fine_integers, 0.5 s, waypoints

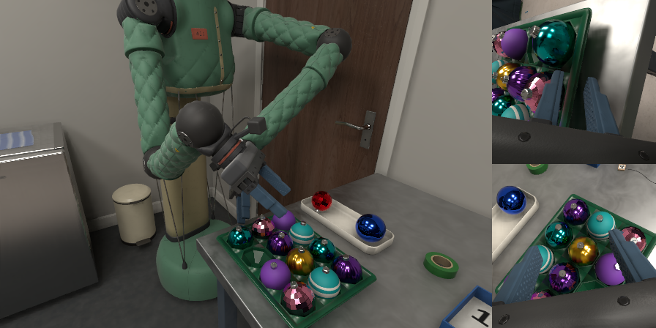R 876 -368 179, 63 43 -65, 57 -82 1, 73. L 725 -326 43, 64 -54 -54, -59 11 -80, 23. Camera 1165 -737 454, -67 63 -40, 68 73 2
87648,-36838,17944,-25265,-7885,-11745,7279,72532,-32615,4254,-14025,21270,-13270,2328

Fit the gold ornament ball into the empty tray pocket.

87497,-37013,18744,-24974,-7775,-12162,7279,67863,-28833,9454,-14079,21269,-13283,2328
